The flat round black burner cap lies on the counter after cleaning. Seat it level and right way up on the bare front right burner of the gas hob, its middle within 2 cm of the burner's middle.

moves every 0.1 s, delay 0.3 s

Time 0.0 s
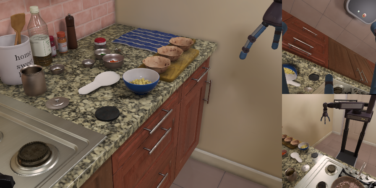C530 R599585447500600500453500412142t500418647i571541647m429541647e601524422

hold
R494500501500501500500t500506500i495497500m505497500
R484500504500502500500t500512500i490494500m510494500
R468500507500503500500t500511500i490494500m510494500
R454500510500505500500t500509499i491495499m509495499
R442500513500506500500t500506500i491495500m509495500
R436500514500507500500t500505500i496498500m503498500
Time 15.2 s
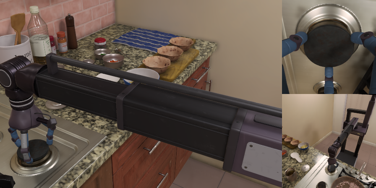C530 R426647419500600500419500441084t500450646i542525647m455526646e448586408

Rt500497500i503502500m497502500
Rt500492500i508504500m493504500
Ri506503500m495503500
Rt500496500m498501500
hold
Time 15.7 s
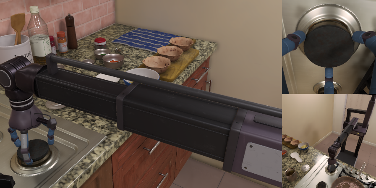C530 R426648419500600500419500441094t500446646i547528647m451528647e448586408

Rm501499500
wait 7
R500499500
R500494500e501494500
R500486500e501486500
R500476500e501478500
R500468500e501473500
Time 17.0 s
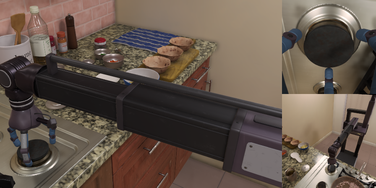C530 R426647419500600500419500441101t500442646i550529647m449529647e448586408

R500464500e501471500
R500464500e501471500
R500464500e501471500
R500464500e501471500
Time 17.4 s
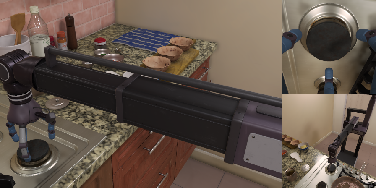C530 R426640419500600500419500441101t500442646i550529647m449529647e448578408

R500467500e501471500
R500474500e501474500
hold
hold
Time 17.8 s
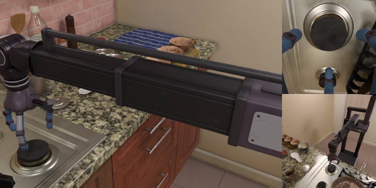C530 R426630419500600500419500441101t500442646i550529647m449529647e448567408

hold
hold
hold
hold
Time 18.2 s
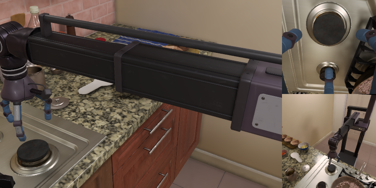C530 R426625419500600500419500441101t500442646i550529647m449529647e448563408

hold
hold
hold
hold
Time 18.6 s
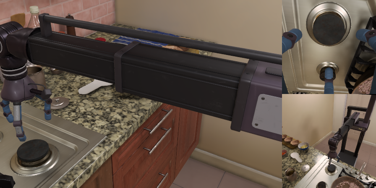C530 R426625419500600500419500441101t500442646i550529647m449529647e448564408

hold
hold
hold
hold
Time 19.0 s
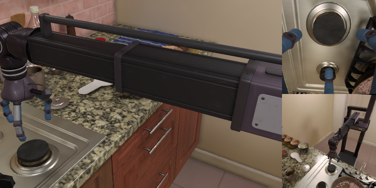C530 R426625419500600500419500441101t500442646i550529647m449529647e448564408

done
